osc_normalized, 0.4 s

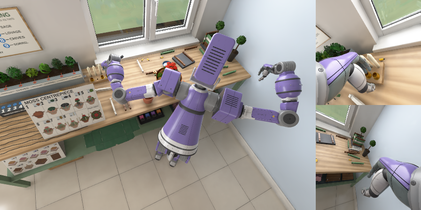R 423 -371 1156, 1 0 -100, 99 14 1, 22, tips 15 21 124, 15 73 125, 6 43 74, -10 40 66. L 186 722 919, 0 -1 -100, -16 -99 0, 41, tips 15 -19 124, 24 -74 126, 7 -75 125, -10 -40 66. Base. Camera -592 74 1947, 52 13 -84, 37 -93 9

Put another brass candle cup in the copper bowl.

[0.000, 0.000, 0.000, 0.000, 0.000, 0.000, 0.54, 0.000, 0.000, 0.000, 0.000, 0.000, 0.000, 0.000, 0.000, 0.000, 0.000, 0.000, 0.000, -0.247, 0.312, -0.060, -0.001, 0.002, 0.466, 0.16, 0.000, 0.000, 0.000, 0.000, 0.000, 0.000, 0.000, 0.000, 0.000, 0.000, 0.000, 0.000, 0.000, 0.000, 0.000]
